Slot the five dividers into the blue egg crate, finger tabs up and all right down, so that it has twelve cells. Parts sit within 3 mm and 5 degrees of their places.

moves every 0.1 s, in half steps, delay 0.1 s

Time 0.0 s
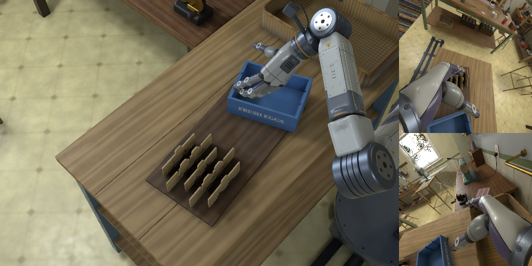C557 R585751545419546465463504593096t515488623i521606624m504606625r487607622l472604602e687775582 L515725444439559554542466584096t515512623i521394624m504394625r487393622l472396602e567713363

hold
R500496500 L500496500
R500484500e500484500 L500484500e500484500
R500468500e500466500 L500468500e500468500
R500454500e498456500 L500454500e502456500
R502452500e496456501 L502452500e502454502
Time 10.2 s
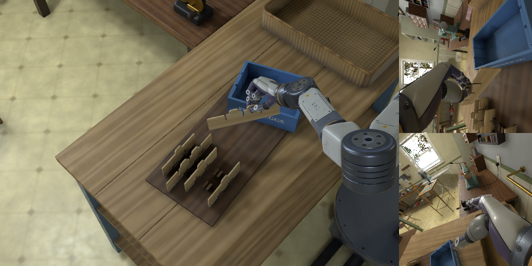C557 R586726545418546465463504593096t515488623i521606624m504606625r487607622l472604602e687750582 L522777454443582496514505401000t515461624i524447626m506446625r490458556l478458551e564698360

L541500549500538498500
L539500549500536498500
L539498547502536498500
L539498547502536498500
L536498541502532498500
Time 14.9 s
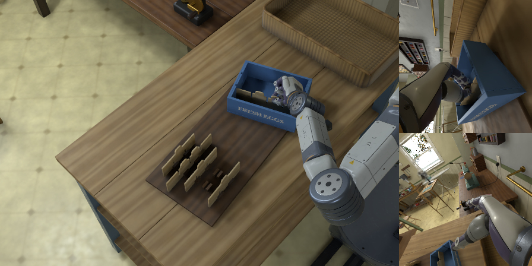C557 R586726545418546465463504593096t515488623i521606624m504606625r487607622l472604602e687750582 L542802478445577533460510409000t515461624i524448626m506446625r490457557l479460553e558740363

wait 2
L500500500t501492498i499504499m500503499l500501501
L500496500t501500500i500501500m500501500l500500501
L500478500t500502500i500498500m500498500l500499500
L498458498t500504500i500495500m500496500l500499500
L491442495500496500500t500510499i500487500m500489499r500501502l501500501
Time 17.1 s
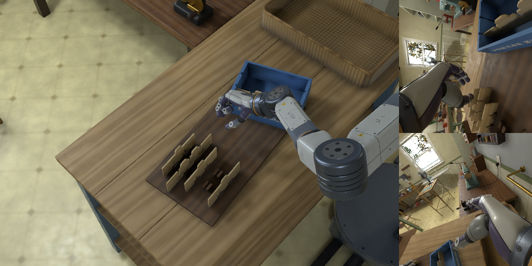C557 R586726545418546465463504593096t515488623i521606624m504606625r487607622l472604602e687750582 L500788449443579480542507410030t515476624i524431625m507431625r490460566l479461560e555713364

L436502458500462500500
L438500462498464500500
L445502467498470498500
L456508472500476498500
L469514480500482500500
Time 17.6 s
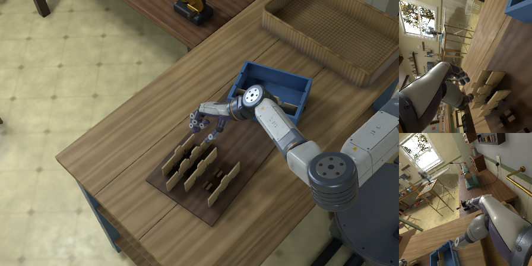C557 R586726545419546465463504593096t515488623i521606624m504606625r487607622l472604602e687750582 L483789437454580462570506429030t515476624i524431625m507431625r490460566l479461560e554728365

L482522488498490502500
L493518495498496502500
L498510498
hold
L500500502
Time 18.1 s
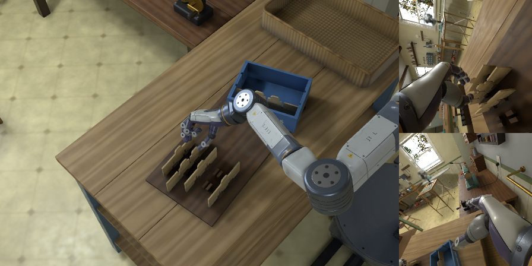C557 R585726545419546465463504593096t515488623i521606624m504606625r487607622l472604602e687750582 L479793434458580457576506435030t515476624i524431625m507431625r490460566l479461560e554736366

Lt500499500
L500508500t500495500i500504500m500504500
L500524500t500495500
L500536500t500495500i500504500m500504500
L498540500t500496500i500504500m500504500
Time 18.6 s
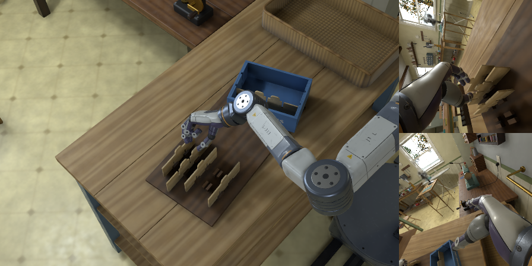C557 R586726545418546465463504593096t515488623i521606624m504606625r487607622l472604602e687750582 L479795434457580457576506435023t515472624i524434625m507434625r490460566l479461560e554738367

L500536500t500496500i500504500m500504500
L500526500t500496500i500505500m500504500
L500516500t500496500i500505500m500504500
Lt500496500i500505500m500504500
Lt500495500i500505500m500504500
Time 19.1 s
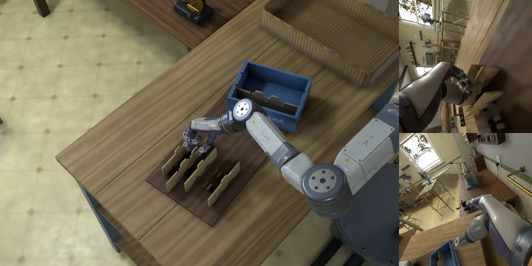C557 R586726545419546465463504593096t515488623i521606624m504606625r487607622l472604602e687750582 L478803434457580457576506435010t515466624i524441625m507440625r490460566l479461560e555743368

Lt500495500i500505500m500505500
Lt500495500i500505500m500505500
Lt499500500i500501500m500505500
L500488500t500495498i499502499m500501499
L500468500t501488496i498505498m499502498r500500498l500499498
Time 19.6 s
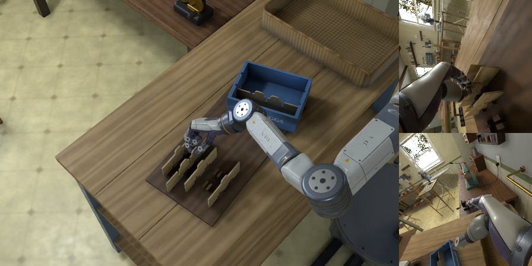C557 R586726545418546465463504593096t515488623i521606624m504606625r487607622l472604602e687750582 L479803434457580457576506435001t515462625i524446626m507446626r490460566l479461560e555743368

L502444502t502482494i498507497m499505497r500500497l500500497
L505426505t502483494i498508497m499507497r500500497l501500497
L512412512502502500500m499508496r500500497l501499497
L519406522502504500500i498509497r500500497l501499497
L535428532500514498500r500500497
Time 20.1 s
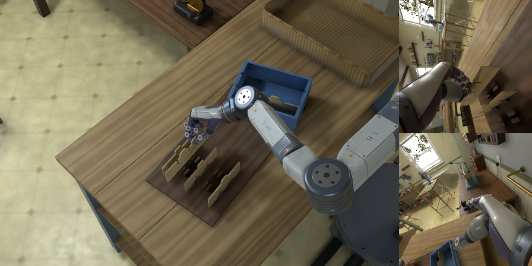C557 R586726545418546465463504593096t515488623i521606624m504606625r487607622l472604602e687750582 L480788436457580458575506435000t515460624i524446626m506445625r490460562l479461556e554733366

L552462543500526498500r500500497l500500498
L565488547500534498500
L567498549500538498500r500499498l500500498
L565500549502538498500
L565502549501538496500
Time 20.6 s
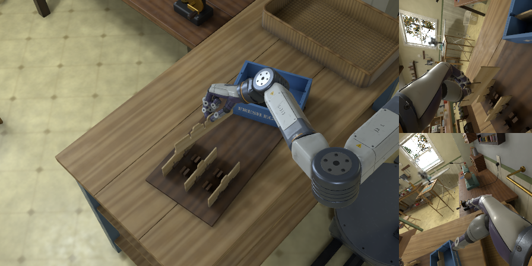C557 R586726545418546465463504593096t515488623i521606624m504606625r487607622l472604602e687750582 L493777447449580469558505418000t515460624i524446626m505445625r490460558l479460553e555720364

L565500547501536496500t501485494r499499498l500499499
L565500547502536498500
L565500547502538498500
L563500548500538498500t502484494r500498499l500499499
L563498550500538498500
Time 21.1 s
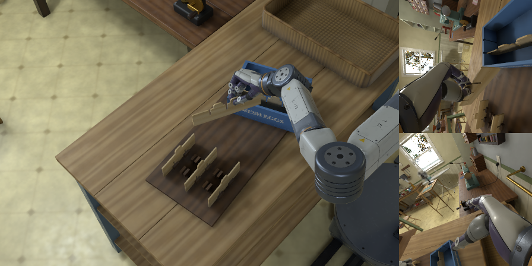C557 R586726545418546465463504593096t515488623i521606624m504606625r487607622l472604602e687750582 L511777461443582489527505404000t515460624i523446626m505446625r490458556l478459551e555716364

L563498550501538496500
L563498548501536496500
L563500548502536498500
L561500548502536498500
L559500546500536498500e495588521
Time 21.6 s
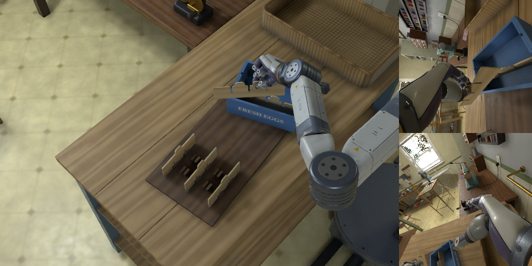C557 R586726545419546465463504593096t515488623i521606624m504606625r487607622l472604602e687750582 L528777475445583509492505400000t515460624i523446626m505446625r490457556l478458550e554728365

L557498545500534498500e492576529
L550498540500530498500e492558527
L541500533502526498500e493542525
L532502526502520498500
L525508519500514500500
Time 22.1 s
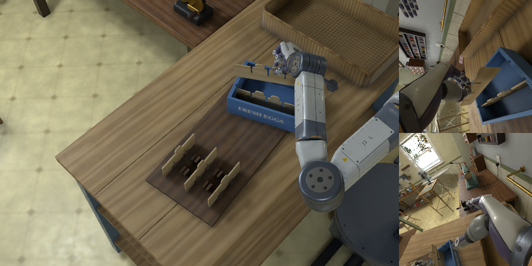C557 R586726545418546465463504593096t515488623i521606624m504606625r487607622l472604602e687750582 L543777487451584524464506407000t515460624i523446626m505446625r490457556l478458550e552746372

L516512512500510500500
L509512507
L502506502
hold
hold
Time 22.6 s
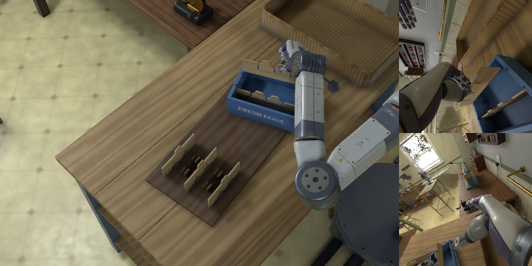C557 R586726545418546465463504593096t515488623i521606624m504606625r487607622l472604602e687750582 L547779490453584528457506410000t515460624i523446626m505446625r490457556l478458550e552751375

Lt501485494l501501502
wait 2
Ll501501501
Lm500507497l501501501
hold
Ll501501501
hold
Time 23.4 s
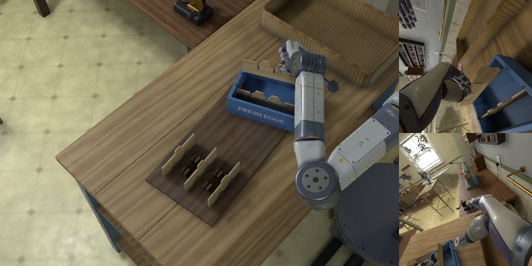C557 R586726545419546465463504593096t515488623i521606624m504606625r487607622l472604602e687750582 L546779490453584528457506410000t514460624i523447626m506446625r490457556l479460553e552751375

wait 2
L500506500504498499500
L500510502506496501500
L502512500506496501500
L502512500
L500518500
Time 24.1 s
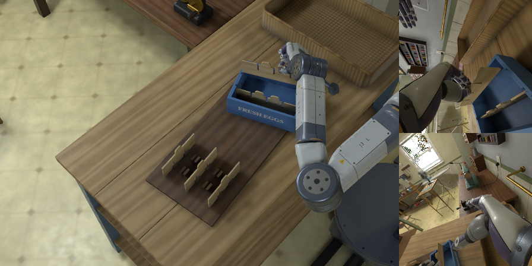C557 R586726545419546465463504593096t515488623i521606624m504606625r487607622l472604602e687750582 L547781490452583530459509409000t514460624i523447626m506446625r490457556l479461553e553751373

L498520500
L496516501
L494512503501500504500
L500516502503500508500
L506522497503500510500
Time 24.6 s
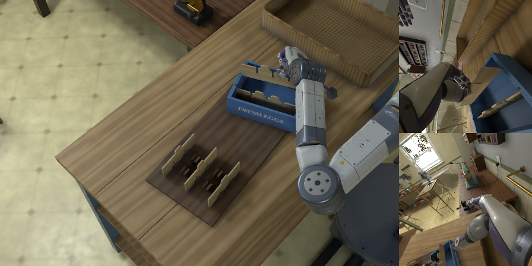C557 R586726545419546465463504593096t515488623i521606624m504606625r487607622l472604602e687750582 L546785490451582530459509409000t514460624i523447626m506446625r490457556l479461553e554753373

L506528497503500508500
L504534497
L504536499
L502532500
L502530500
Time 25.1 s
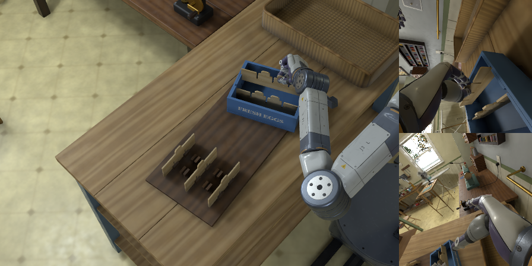C557 R585726545419546465463504593096t515488623i521606624m504606625r487607622l472604602e687750582 L547793490447579532458509410000t514460624i523447626m506446625r490457556l479461553e557756371

L500528498
L500526500
L500524500
L500522500
L500516500
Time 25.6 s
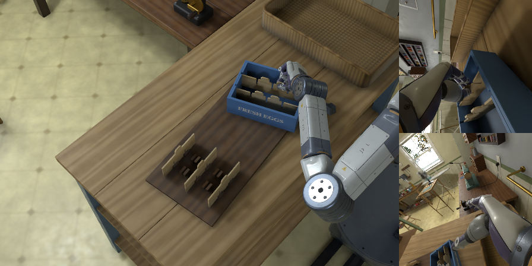C557 R586726545419546465463504593096t515488623i521606624m504606625r487607622l472604602e687750582 L547800490447579532458509410000t514460624i523447626m506446625r490457556l479461553e559760371

hold
hold
Lt501488496i499506498m500505498l500501501
L500498500t500496499i500502499m500502499
L500480500t500501500i500499500m500499500l500499500
L500460498t500503500i500497500m500497500l500499499
